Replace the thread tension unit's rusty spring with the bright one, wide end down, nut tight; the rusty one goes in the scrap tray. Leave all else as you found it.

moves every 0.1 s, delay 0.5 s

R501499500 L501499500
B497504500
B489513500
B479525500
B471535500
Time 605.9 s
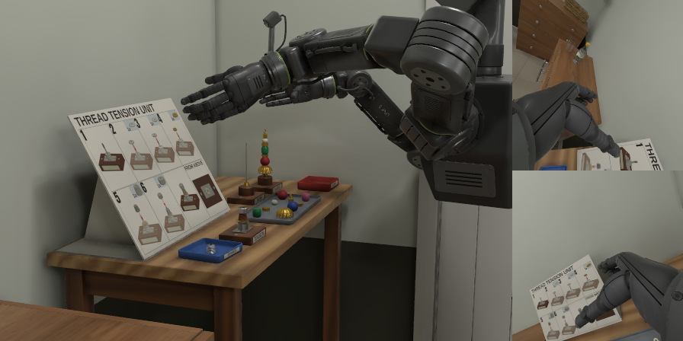C510 R512531683436525428425498566080t513490603i518589604m503590605r489590602l476588586e611569723 L476520560412524541532467589081t513510603i518411604m503411605r489410602l476412586e563503502

B467540500
B467540501
R500501502 B471535501
B478526500
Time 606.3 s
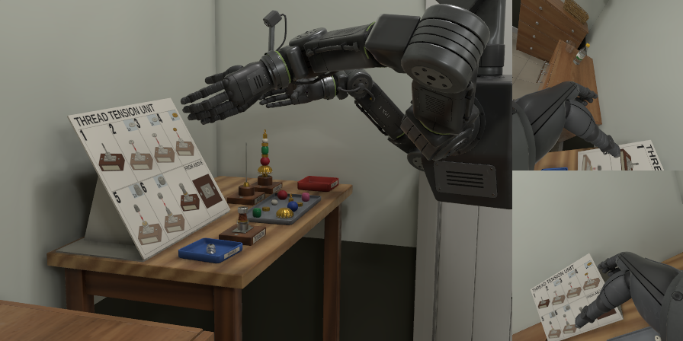C510 R513531680436524427425499566080t513490603i518589604m503590605r489590602l476588586e612569720 L476520557412524541532468589081t513510603i518411604m503411605r489410602l476412586e563503499

B488514500
hold
L501499505
hold
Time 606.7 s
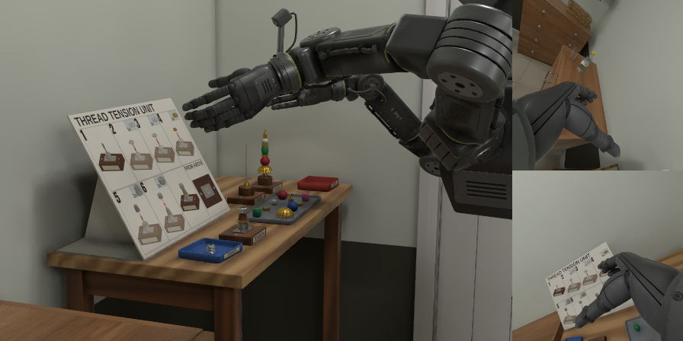C510 R515530655436525428425498566080t513490603i518589604m503590605r489590602l476588586e614569699 L479520532412523541532467589081t513510603i518411604m503411605r489410602l476412586e566503478

hold
hold
hold
hold
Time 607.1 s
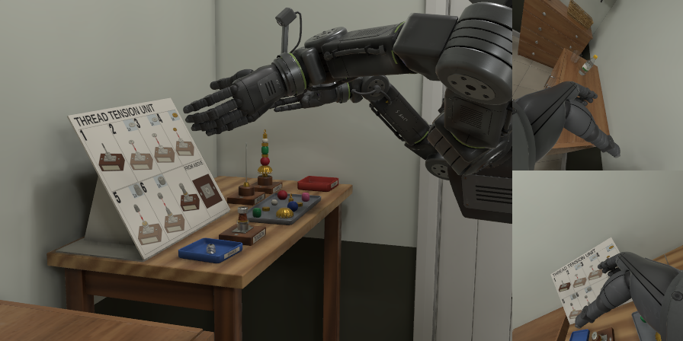C510 R516531649436525428425498566080t513490603i518589604m503590605r489590602l476588586e615569690 L480520526412524541532467589081t513510603i518411604m503411605r489410602l476412586e566503469

hold
hold
hold
hold
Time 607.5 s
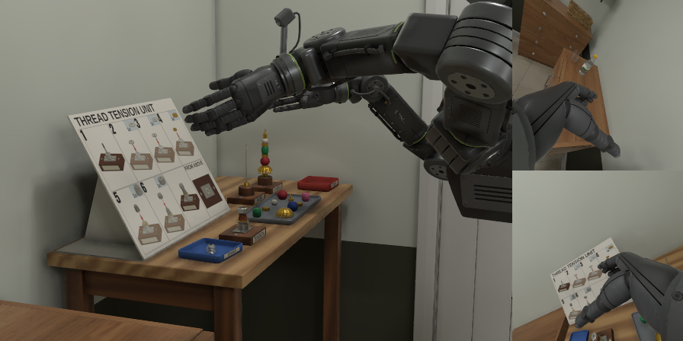C510 R516531649436525428425498566080t513490603i518589604m503590605r489590602l476588586e615569690 L480520526412524541532467589081t513510603i518411604m503411605r489410602l476412586e567503469

Rm500498500
Ri498500500m500484499r500491501l500498501
Ri496500500m500463488r500464495l502480506
Ri496500500m501453468r502446473l505455497
Ri497500500m502464463r502455456l506448474
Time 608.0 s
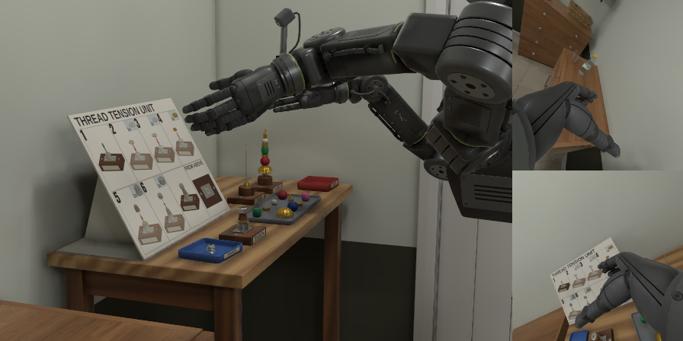C510 R516531650436525428425498566080t513490603i518589604m503590605r489590602l476588586e615569690 L480520527412524541532467589081t513510603i518411604m503411605r489410602l476412586e567503469

Rm502483472l504466460
Rl502488467
Rm500498494l500499487
Rm500500496r500500498l501500498
R501499499499500500500r500500498l500500498
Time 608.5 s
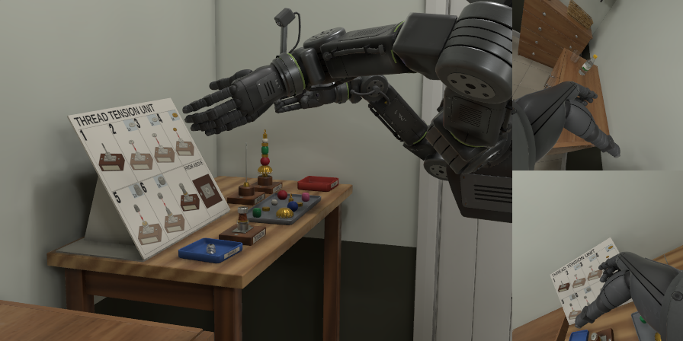C510 R516531650436525428425498566069t513490603i514589604m504553594r489555597l478567591e615569690 L479520527412524541532467589081t513510603i518411604m503411605r489410602l476412586e567503469

R502498495496498500500l501500499
R504496488489495499500r500500498l500500499e500498501
R506494479481491497500l500501499e501495503
R509490471472487494500e500493504
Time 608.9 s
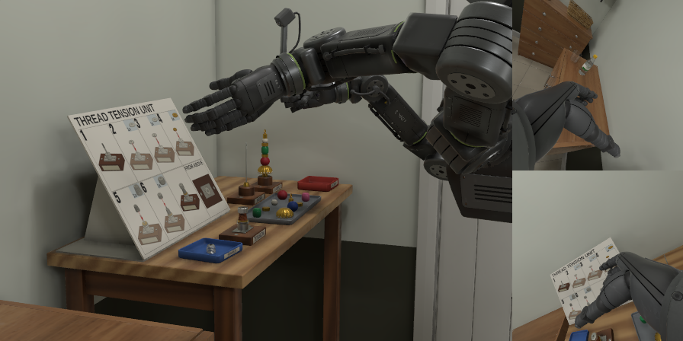C510 R516531650436525428425498566060t513489603i513589604m505536565r491533559l482532552e615569690 L480520527412524541532467589081t513510603i518411604m503411605r489410602l476412586e567503469

R512486464462483491500r500501499e500492504
R515482460453480487500e500491504
R518479459444478481500e500489505
R520475462436477474500e501488506
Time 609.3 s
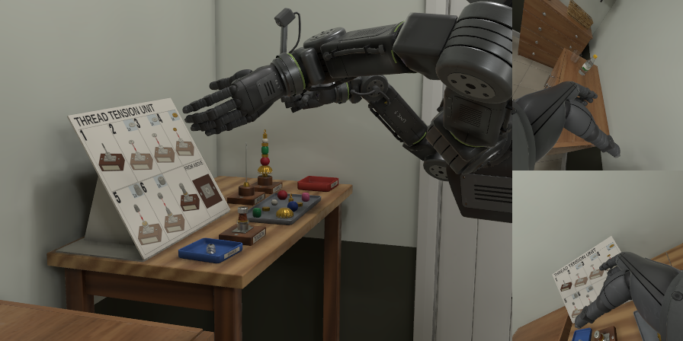C510 R516530648437522425424501564061t513489603i513589604m505537563r491533557l482532551e615569690 L480520527412524541532467589081t513510603i518411604m503411605r489410602l476412586e567503469

R520473468429476466500e501486506
R517472477423475458500e501485506
R511474487419474450500e501485506
R502480497415475442500e501483506
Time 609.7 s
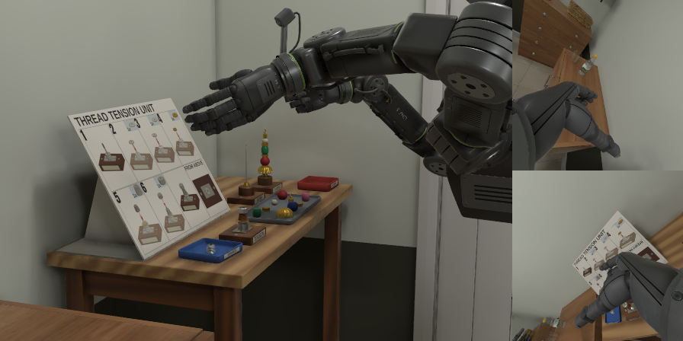C510 R520526636452494413416530544061t513489603i513589604m505537563r491533556l482533550e615567691 L479520527412524541532467589081t513510603i518411604m503411605r489410602l476412586e567503469

R493488506413476436500e502484506
R485500514411478431500
R479515519410482428500
R476529521410486426500
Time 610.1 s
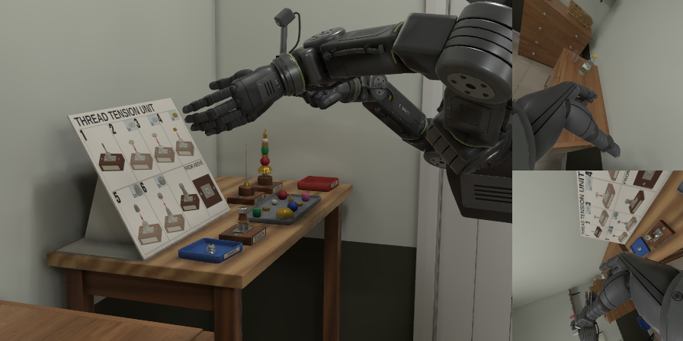C510 R526516625463442427430569481061t513489603i513589604m505537563r491533556l482533550e615562693 L479520527412524541532467589081t513510603i518411604m503411605r489410602l476412586e567503469

R477543522410491426500
R480554522412496427500e506484506
R487563521415503430500e507484506
R495568519420510433500e506483505
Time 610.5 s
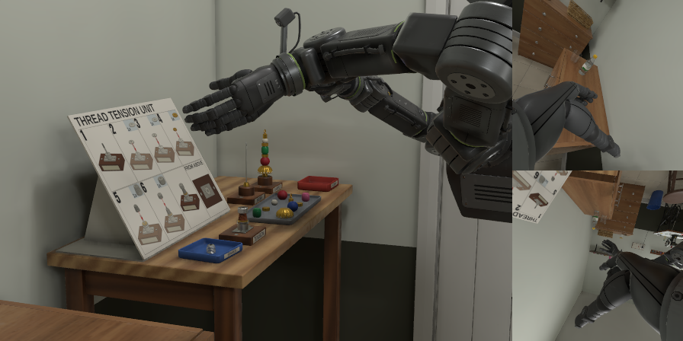C510 R523510628428433482489537408061t513489603i513589604m505537563r491533556l482533550e616557695 L479520527412524541532467589081t513510603i518411604m503411605r489410602l476412586e567503469

R503569516427515437500e507486505
R511568513435520442500e504486503
R517562511443522447500e506486504
R521556509452524452500e504487503
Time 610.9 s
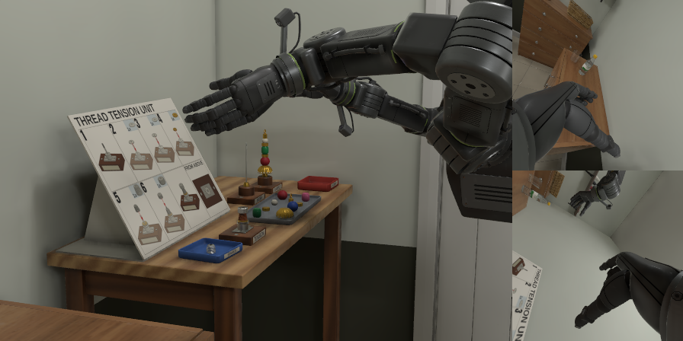C510 R514525636400509504491440420061t513489603i513589604m505537563r491533556l482533550e617552697 L480520527412524541532467589081t513510603i518411604m503411605r489410602l476412586e567503469

R523547507460523458500e503489502
R522539505469521465500e501491501
R520529503477517473500e503493502
R515520502485512480500e501496501
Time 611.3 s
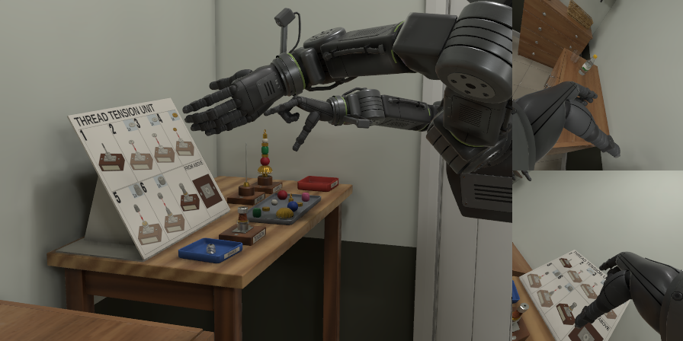C510 R514549640430568478431428493061t513489603i513589604m505537563r491533556l482533550e619548698 L480520527412524541532467589081t513510603i518411604m503411605r489410602l476412586e567503469

R510512501491507488500e501496501
hold
hold
hold
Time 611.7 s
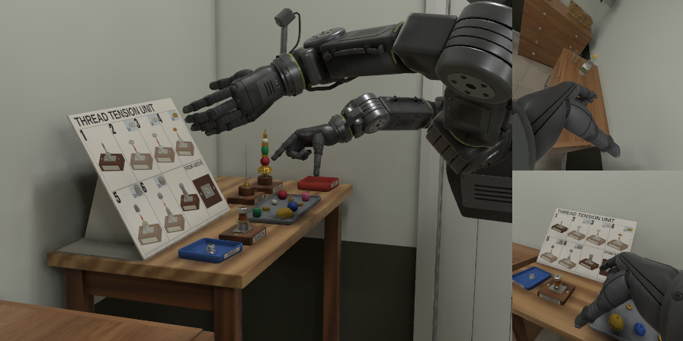C510 R522567642459578453411478540061t513489603i513589604m505537563r491533556l482533550e621545699 L480520527412524541532467589081t513510603i518411604m503411605r489410602l476412586e567503469

hold
hold
hold
R502499500
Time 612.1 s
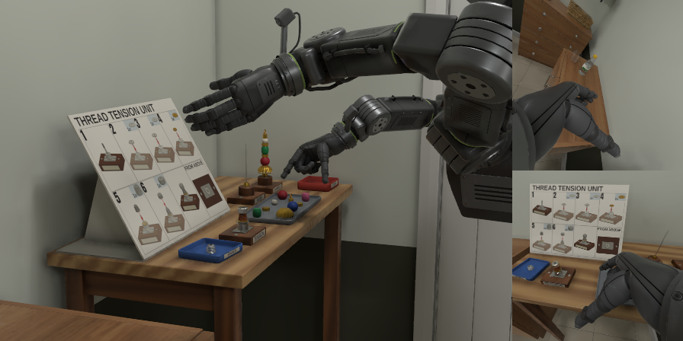C510 R526573642467578446414500551061t513489603i513589604m505537563r491533556l482533550e621543699 L480520527412524541532467589081t513510603i518411604m503411605r489410602l476412586e567503469

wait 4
Lr500504501
Li501500500m501500500r500524499l501513505
Li502500500r501551481l504539502
Lm502500500r502551460l506554481
Lr503530456l504541462
Lr502508470l503517463
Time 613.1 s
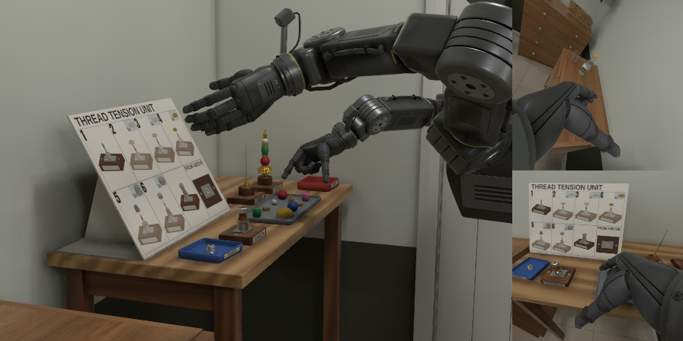C510 R526572642468578446414500551061t513489603i513589604m505537563r491533556l482533550e621543700 L480520527412524541532467589081t513510603i518411604m503411605r489410602l476412586e567503469

hold
Lr500499497l500499494
Lr500500499l500500498
L501503501502501499500
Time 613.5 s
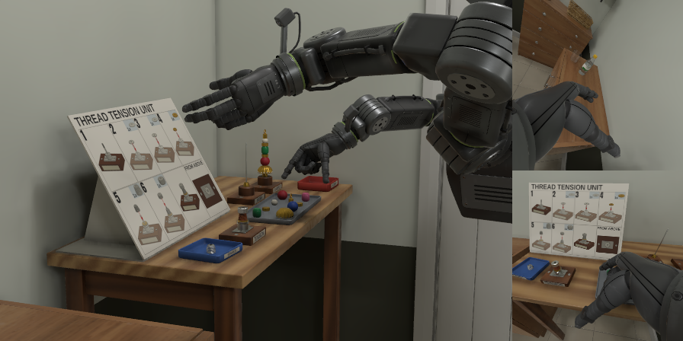C510 R526572642468578446414500551061t513489603i513589604m505537563r491533556l482533550e621543700 L480520527412524541532467589081t513510603i520411604m505411605r491464576l481460580e567503469

L500509504507502496500
L499517509514503492500
R501499499 L499525516522504487500
L500532524529506483500
L503536533537508478500
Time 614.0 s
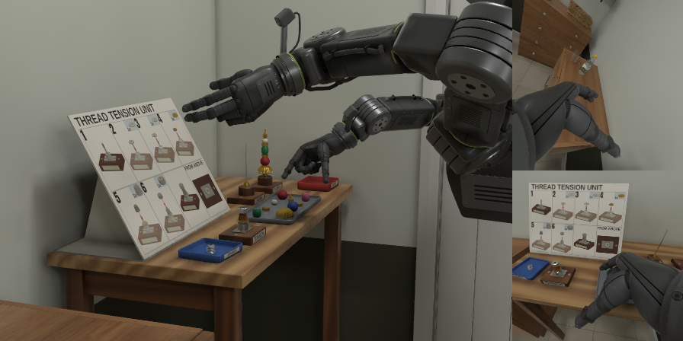C510 R526573642468578446414500551061t513489603i513589604m505537563r491533556l482533550e621543700 L480520527412524541532467589081t513511603i520411604m505411605r492466556l482467551e567503469

L506536544544509474500
L510533555552509470500
L514525565558508466500
L517514573564507461500e468534504
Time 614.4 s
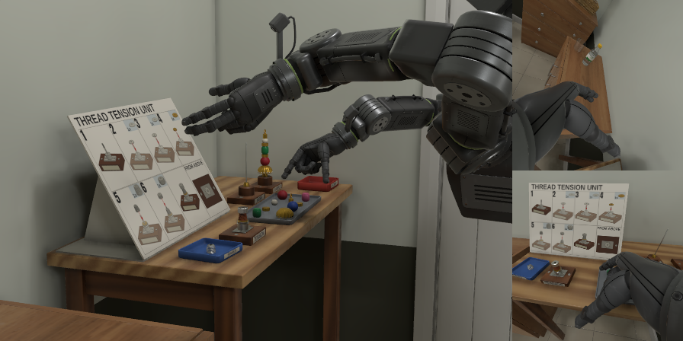C510 R526572642468578446414500551061t513489603i513589604m505537563r491533556l482533550e621543700 L479525530415525546531453583081t513511603i520411604m505411605r492466555l482467550e565506468

L518499578568506456500e464536507
L516484579570504450500e458538513
L512470576570501444500e455534519
L504461571568499438500e452530525
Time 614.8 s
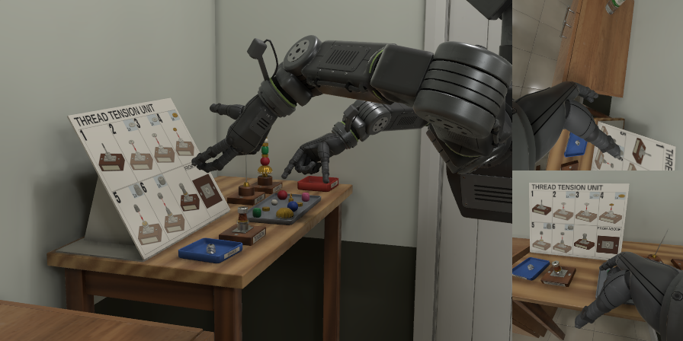C510 R526572642468578446414500551061t513489603i513589604m505537563r491533556l482533550e621543699 L481537543427521565518414548081t513511603i520411604m506411605r492466555l482467550e559515467

L494458566564496433500e451526532
Re500500501 L483461561558494428500e450520538
Re500500501 L474471558551491424500e451512543
L469484558542488421500
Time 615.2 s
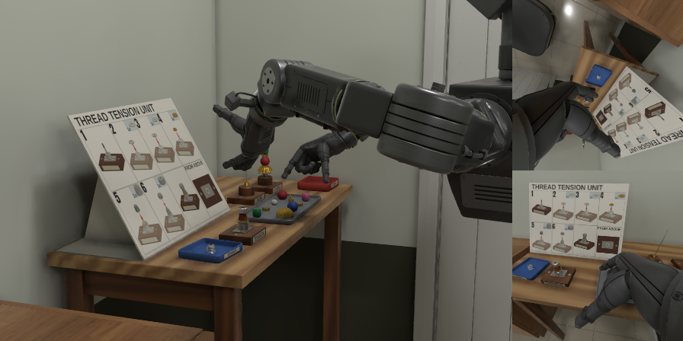C510 R526572642468578446414500551061t513489603i513589604m505537563r491533556l482533550e621543699 L486539569436500577472407477081t513511603i520411604m506411605r492466555l482467550e547526469

L467502558531486420500
L470519558521484420500
L477535555512481423500
L487548550502478427500
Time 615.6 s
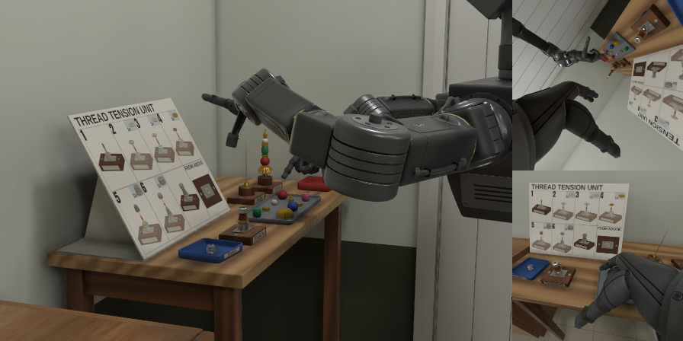C510 R526572642468578446414500552061t513489603i513589604m505537563r491533556l482533550e621543699 L485526591430495571430485430081t513511603i520411604m506411605r492466555l482467550e532535478

L497556541494475432500e477473556
L507559530487473438500e483468554
L515557518482472445500e489464551
L521552507479471453500e495461547
